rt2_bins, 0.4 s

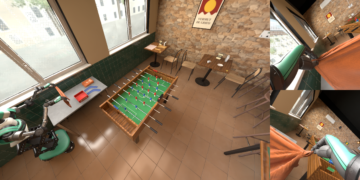R 696 -175 379, 61 1 -79, 79 0 61, 0, tips 8 49 123, 22 49 125, 2 54 129, -12 47 122, -27 49 109. L 688 279 375, 60 2 -80, -80 -3 -60, 1, tips 15 -42 124, 21 -56 127, 6 -58 126, -13 -48 122, -28 -49 110. Base. Camera 796 -1573 1436, 48 46 -74, 64 -76 -6

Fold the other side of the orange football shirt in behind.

0 130 129 127 127 127 128 255 128 128 128 128 128 128 128 128 128 128 128 128 128 128 128 130 128 127 128 128 128 255 128 128 128 128 128 128 128 128 128 128 128 128 128 128 128 128 128 128
